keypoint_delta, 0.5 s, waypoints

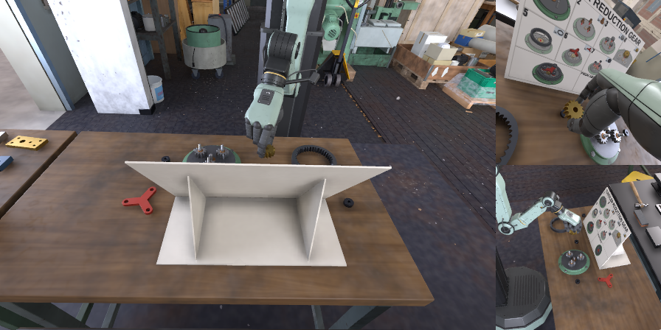R 65 407 523, 1 100 -1, -42 0 -91, 24, tips 20 26 148, 20 85 150, 8 53 76, -14 51 67. Base. Camera 511, 2 68 74, 100 -4 0

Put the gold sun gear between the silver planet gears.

R381499521491500487500500516t503529492i504472492m500501499r500501500 B500500500
